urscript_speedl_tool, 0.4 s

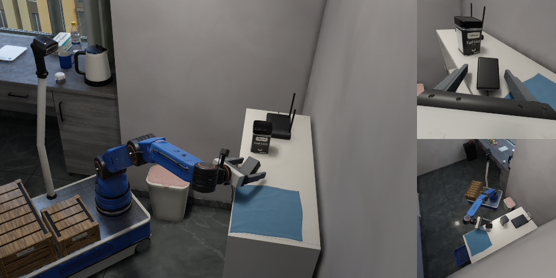R 223 1045 1258, 67 36 65, 70 1 -72, 102. Camera 2121, 3 59 81, 100 -6 0

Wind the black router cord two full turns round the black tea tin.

speedl(in_tool([0.000, 0.001, -0.001, -0.01, 0.00, -0.02]), a=5)
rq_move(135)
